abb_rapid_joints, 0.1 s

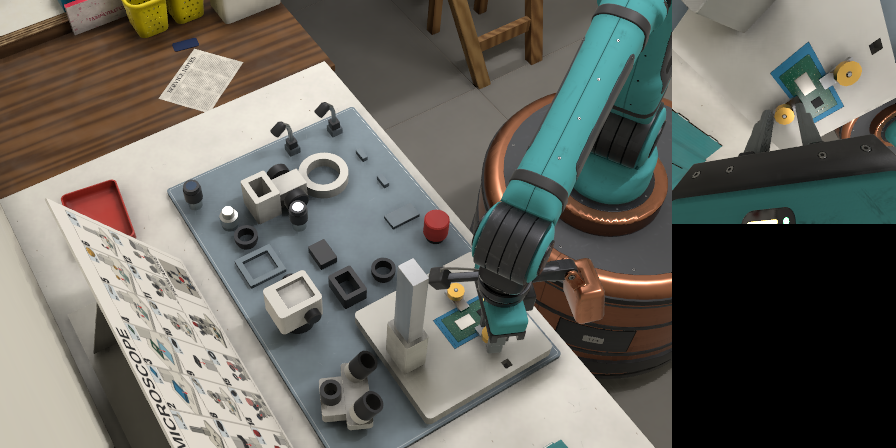R joints -27 9 102 0 68 -128, 656 309 53, 0 0 -100, -42 -91 0, 33. Camera 1164 743 1183, -30 -51 -80, -85 53 -2
MoveAbsJ [-27.4,9.3,102.2,0.1,68.2,-127.8], vmax, fine, tool0;
g_MoveTo 32.5;

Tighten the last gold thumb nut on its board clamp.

MoveAbsJ [-27.4,9.4,102.2,0.1,68.3,-127.7], vmax, fine, tool0;
